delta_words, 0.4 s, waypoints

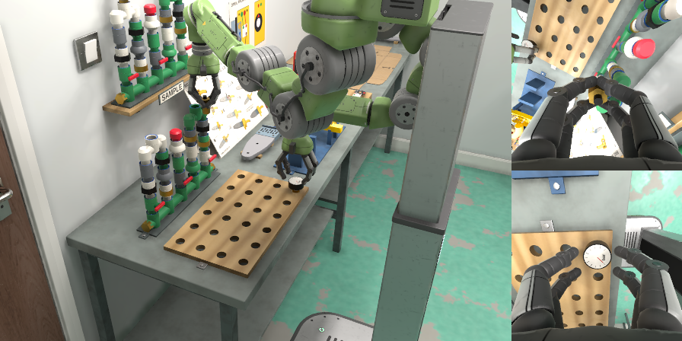R 127 844 1337, 0 100 0, 90 0 -44, 51, tips 18 -34 147, 18 34 147, -18 34 147, -18 -34 147. L -149 607 1371, 1 100 -1, -100 0 -7, 0, tips 19 6 146, 18 -6 146, -18 -4 146, -18 8 146. Base. Camera 904, 0 53 85, 100 0 0

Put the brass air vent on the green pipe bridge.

R right 0i500500500m500500500r500500500 L left 35 up 26 away 34 tipaway 0t500492496i500513494m500513493r500487494 B500500500
